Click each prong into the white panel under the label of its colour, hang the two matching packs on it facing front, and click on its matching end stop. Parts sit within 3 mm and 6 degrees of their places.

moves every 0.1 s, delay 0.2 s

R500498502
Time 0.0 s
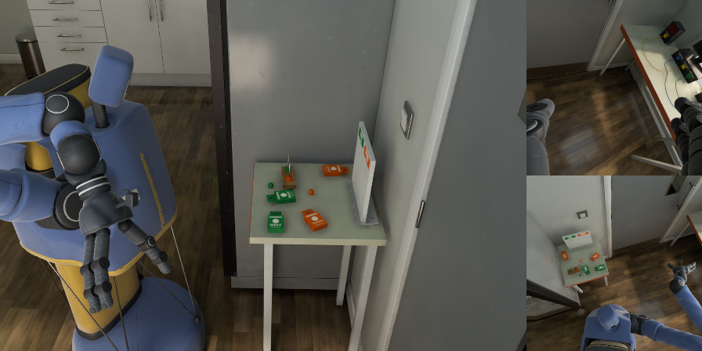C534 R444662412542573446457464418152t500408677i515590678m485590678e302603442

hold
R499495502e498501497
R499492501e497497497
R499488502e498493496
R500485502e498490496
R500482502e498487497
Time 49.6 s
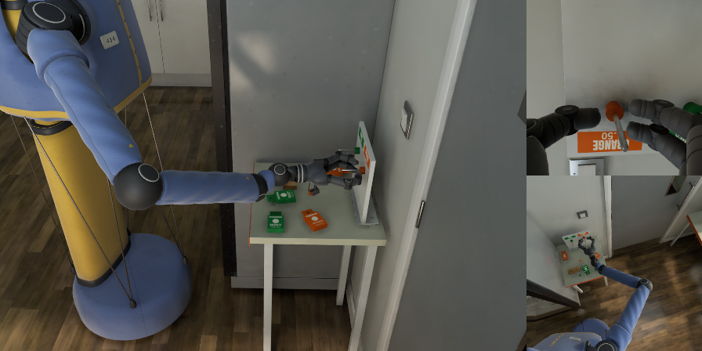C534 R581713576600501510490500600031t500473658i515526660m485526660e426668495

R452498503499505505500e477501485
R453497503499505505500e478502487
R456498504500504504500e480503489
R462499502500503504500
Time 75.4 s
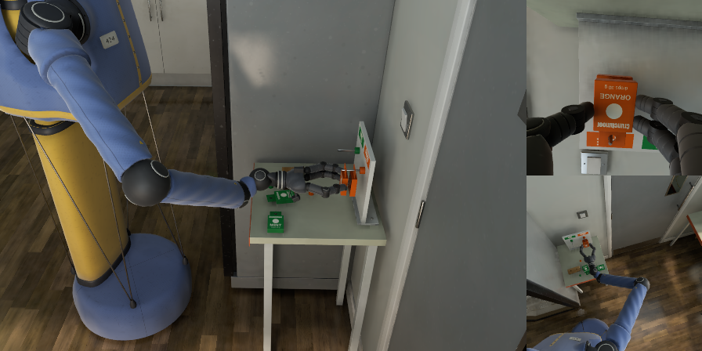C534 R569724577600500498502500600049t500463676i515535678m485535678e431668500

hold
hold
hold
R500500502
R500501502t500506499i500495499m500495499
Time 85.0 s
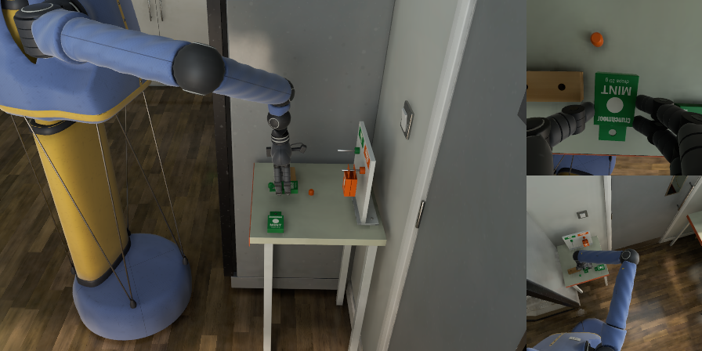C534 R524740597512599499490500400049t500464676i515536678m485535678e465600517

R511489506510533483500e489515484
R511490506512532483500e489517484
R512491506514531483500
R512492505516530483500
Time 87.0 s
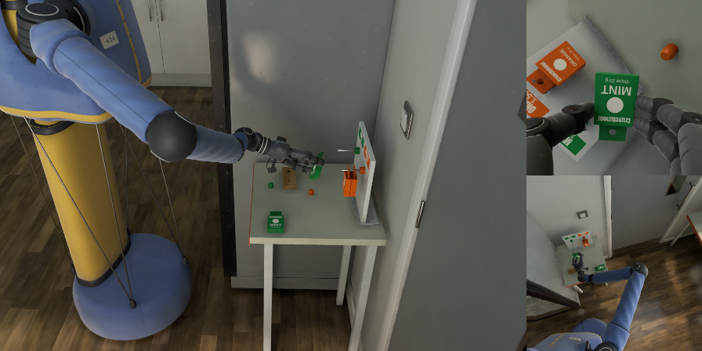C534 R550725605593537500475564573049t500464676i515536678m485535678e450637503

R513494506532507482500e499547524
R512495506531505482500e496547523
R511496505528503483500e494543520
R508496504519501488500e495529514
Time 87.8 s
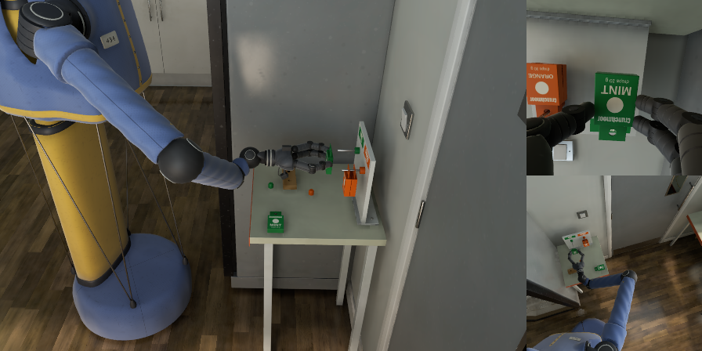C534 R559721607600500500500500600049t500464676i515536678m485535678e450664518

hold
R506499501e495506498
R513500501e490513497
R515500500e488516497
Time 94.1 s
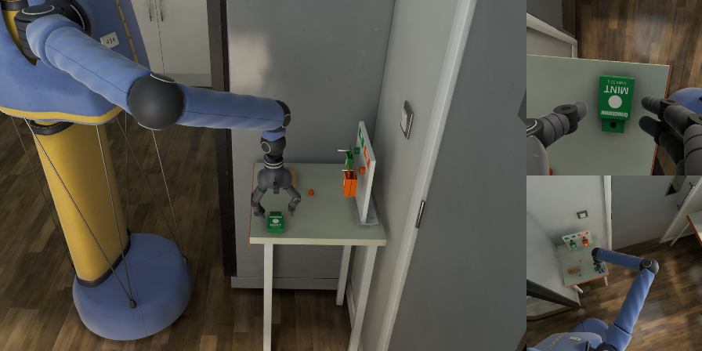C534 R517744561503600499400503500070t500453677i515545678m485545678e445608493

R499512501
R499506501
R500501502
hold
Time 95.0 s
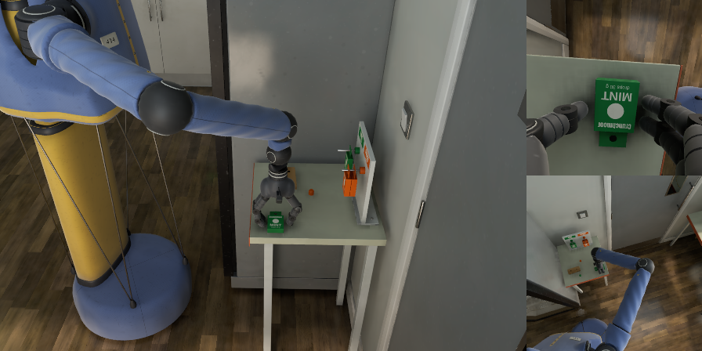C534 R517752561500600498400500501070t500453677i515545678m485545678e449614497

Rt500505500i500495500m500495500
Rt500505500i500495500m500495500
Rt500505500i500495500m500495500
Rt500505500i500495500m500495500
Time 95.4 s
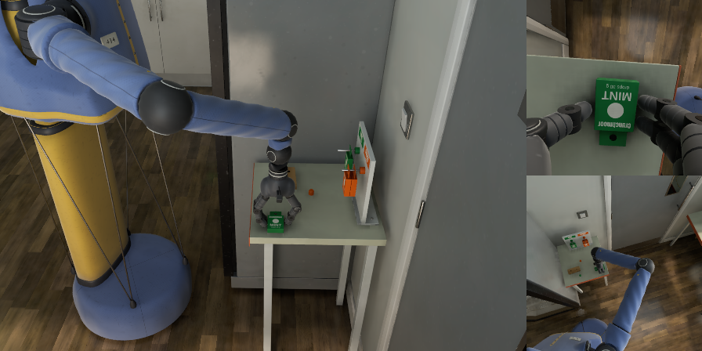C534 R517751561499600498400499501058t500459677i515540678m485540678e449613497

Rt500505500i500495500m500495500
Rt500502500i500499500m500499500
Rt500505499i500497499m500497499
Rt500508498i500495499m500495499
Ri500494499m500494499
Rt500509498i500493499m500493499
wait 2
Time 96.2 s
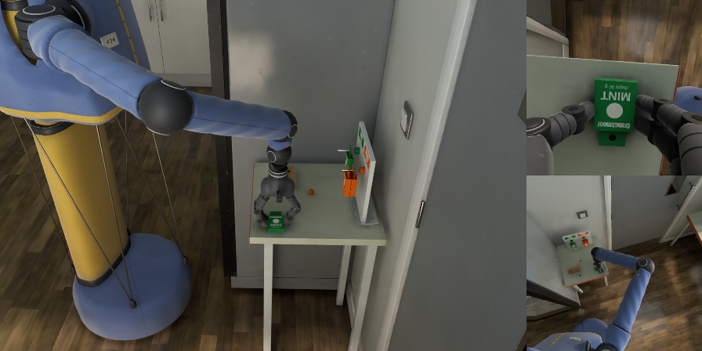C534 R517752561499600498400499501049t500464677i515536678m485535678e449613497

R501483503500502498500
R503469506500505495500e494484493
R509465514501512488500
R515471522502519481500
R518478525504522477500
R520483525506522476500
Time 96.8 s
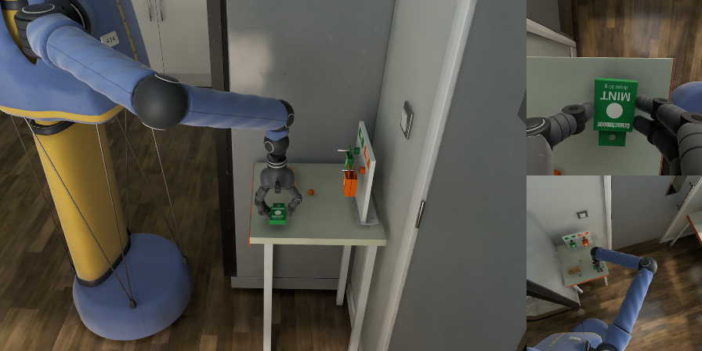C534 R519742564508600499401508510049t500464677i515535678m485535678e446608493

R520487525509522476500
R519489526510521476500e487525490
R520491527512521475500e487530491
R519492526514519475500e485533493
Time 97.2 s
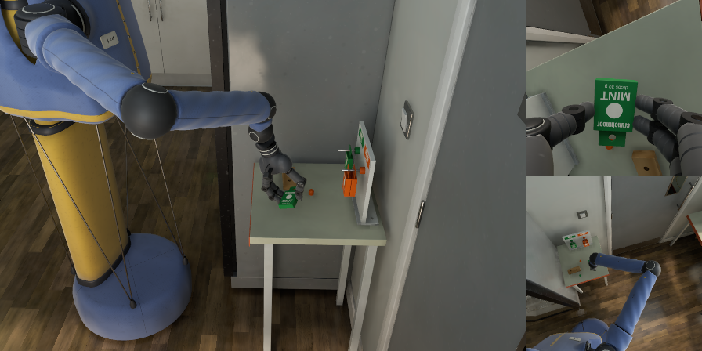C534 R528734574540592499417537542049t500464677i515535678m485535678e441613489

R518493523514516478500
R516494521514513480500
R514494519513511481500
R512495516512509483500e483536496
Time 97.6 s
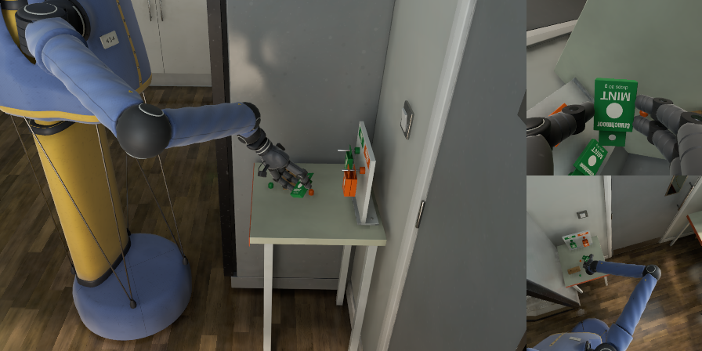C534 R537730584567574500447548570049t500464677i515535678m485535678e437625487

R511496515511508485500e489532501
R510497514510507485500e500522507
R511496514510506485500e510512512
R511497514511505486500e515511516
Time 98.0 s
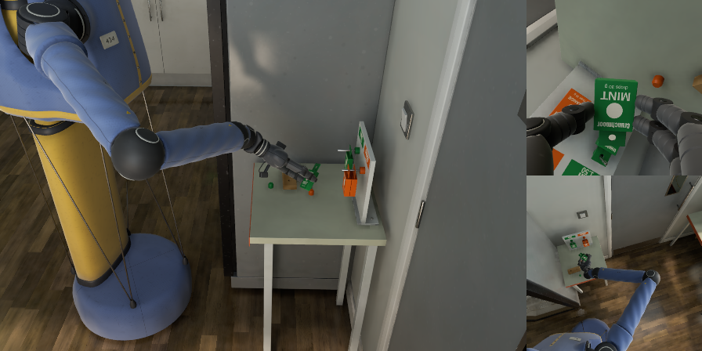C534 R543728591582557500470544585049t500464677i515535678m485535678e432639487

R512496514512505485500e513520519
R512497515512505485500e506537522
R514497516513505483500e503549527
R515496518516505480500
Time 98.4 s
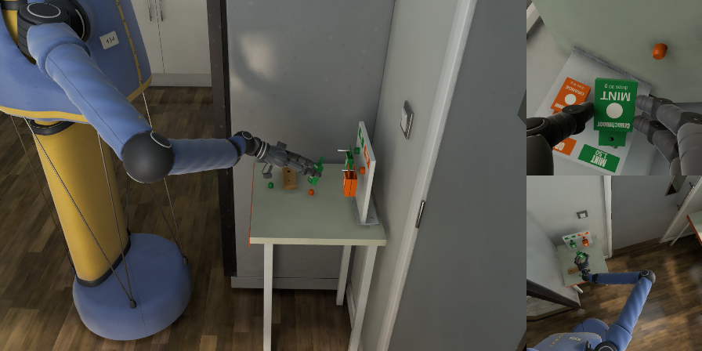C534 R548726597592540500485533593049t500464677i515535678m485535678e437645493

R516495520517504479500e505553538
R517495521517503479500e502553539
R513496517514502482500e501542534
R506498509507501490500
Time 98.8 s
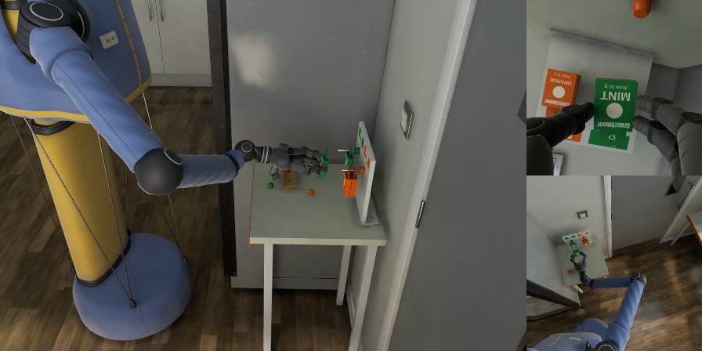C534 R555724604599517501497512599049t500464677i515535678m485535678e439665505

R501498503502501496500
hold
hold
R507500501499500499500
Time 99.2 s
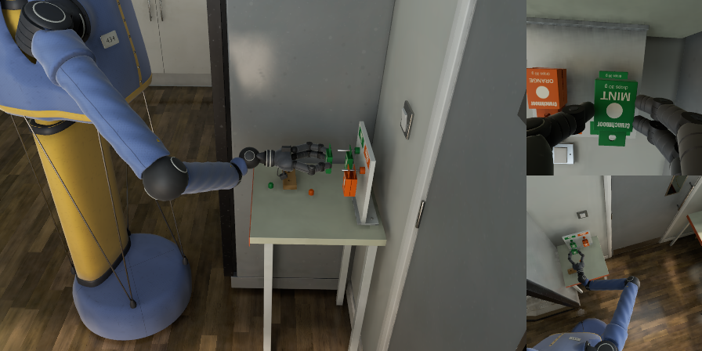C534 R559723607600502500500499600049t500464677i515535678m485535678e439675514

R514501501
R516500501499500500500
R515499501e507495504
R516499500499501500500e508495504
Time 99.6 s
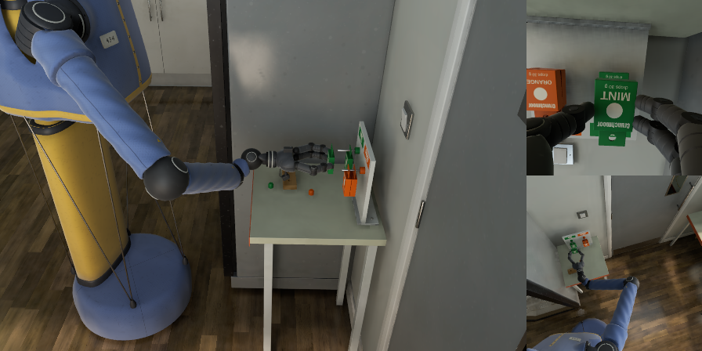C534 R562723607600500499501500600049t500464677i515535678m485535678e440676515

R517499500e507496505
R514500501
R510499502
R504500502
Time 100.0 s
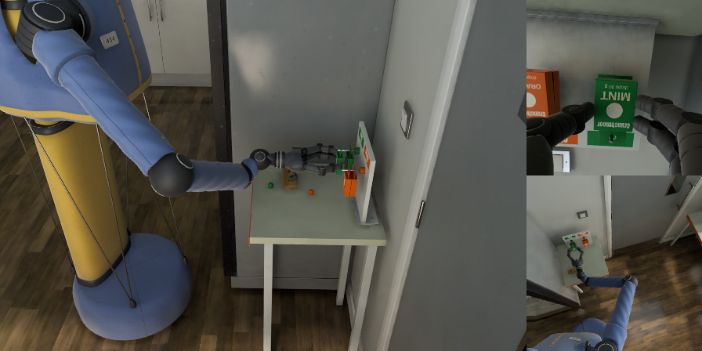C534 R569724607600500498502501600049t500464677i515535678m485535678e443675518

hold
hold
R499498501
hold
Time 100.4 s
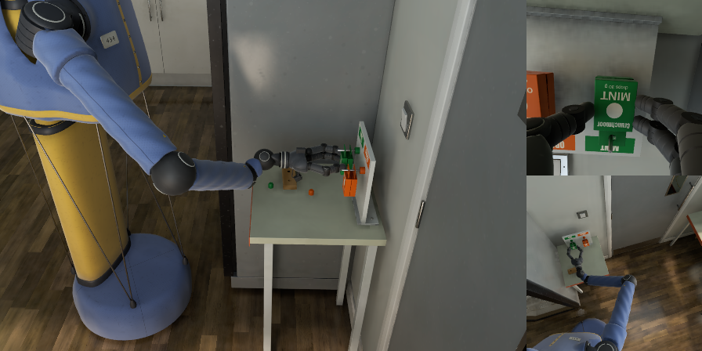C534 R572724607600501498502501600049t500464677i515535678m485535678e444674519

R500499501
R499501501t500506499i500495499m500495499
Rt500502500i500498500m500498500
Rt500499500i500501500m500501500
Rt500498500i500502500m500502500
Rt500497500i500504500m500504500
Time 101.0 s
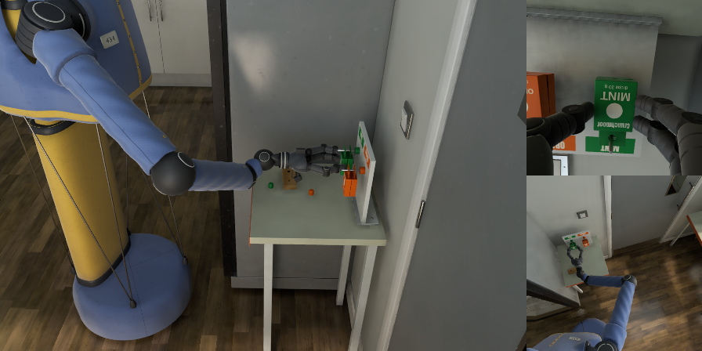C534 R572724607600501498502501600050t500463677i515536678m485536678e443675519

Rt500496500i500504500m500504500
Rt500493500i500506500m500506500
Rt500495500
hold
hold
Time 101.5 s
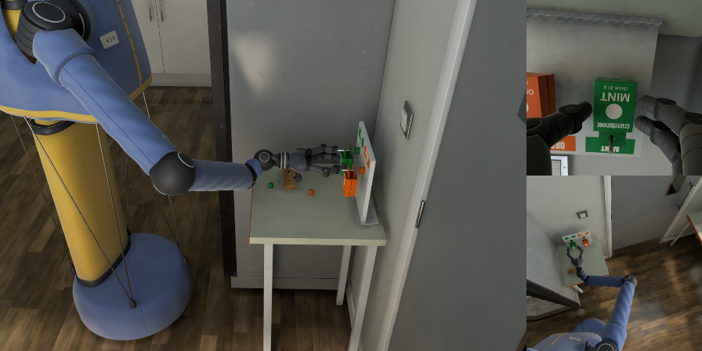C534 R572725607600501498502501600060t500458677i515540678m485540678e443675519

hold
hold
R486498502500500503500
R472498502500500505500e491496484
R462497501500500506500e488495481
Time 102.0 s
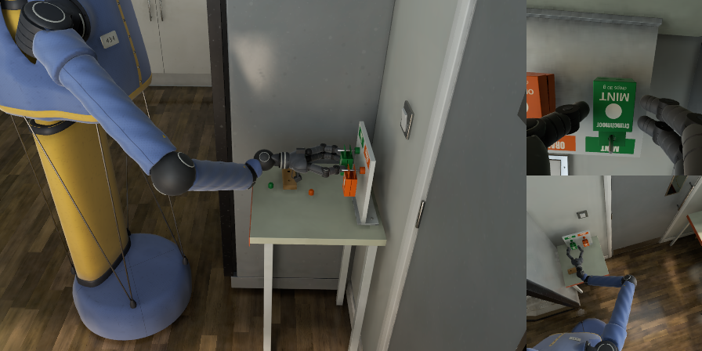C534 R571724607600501498502501600065t500455677i515543678m485543678e443675519

R459497501500500507500e486496481
R461498502500499506500e486497483
R467499502500499505500e488498486
R480499502500500503500
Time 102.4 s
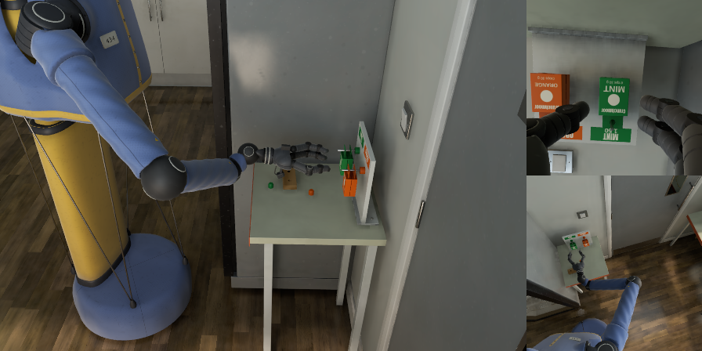C534 R555724607599511499501500600066t500455677i515543678m485543678e439673512

hold
hold
hold
Rt500499500
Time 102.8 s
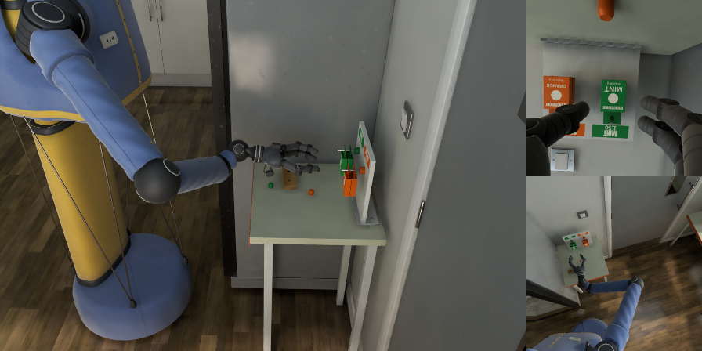C534 R549724607599515499501500600066t500455677i515543678m485543678e435673508

Rt500493502i500507502m500507502
Rt500477504i500522503m500522503
Rt500467503i500537502m500537502
R499499502t500464498i500537498m500537498
Ri500527496m500527496
